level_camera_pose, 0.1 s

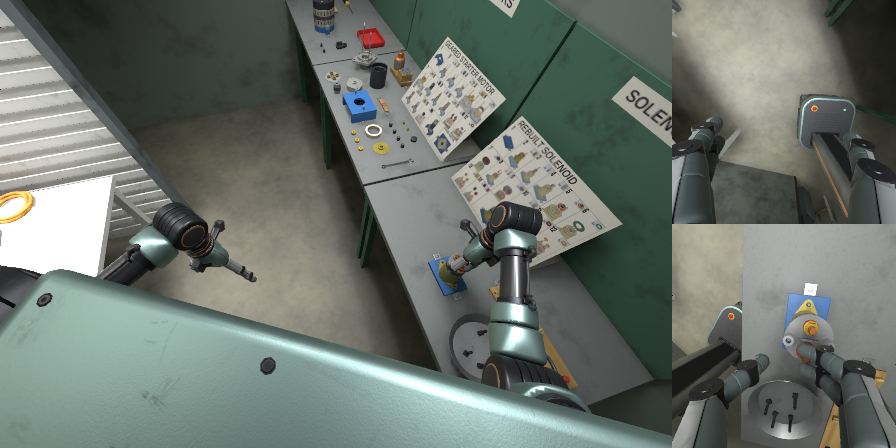R 342 722 281, -12 99 -5, 89 13 43, 31, tips 0 -25 146, 12 23 147, -12 23 147. L -287 681 256, 0 100 0, 97 0 -25, 126, tips 0 75 145, 12 -74 147, -12 -74 147. Base. Camera 1660, 0 86 50, 100 0 0
R586681320488599495589513543031t500500500i500500500m500500500 L428670314500600500597500475126t500500500i500500500m500500500 B500500500

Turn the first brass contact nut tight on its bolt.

R585681323486599501599514496034i500503501m500503501
